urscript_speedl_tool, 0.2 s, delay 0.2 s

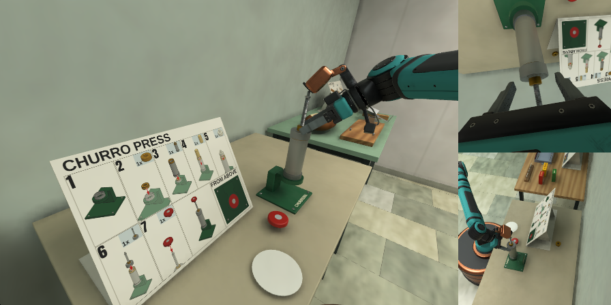R 240 176 604, -67 66 33, -45 0 -89, 80. Base. Camera 435, 2 41 91, 100 -5 0

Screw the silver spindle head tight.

speedl(in_tool([0.012, 0.001, 0.030, 0.00, -0.25, 0.01]), a=5)
rq_move(69)
set_base([0.000, 0.000, 0.00])
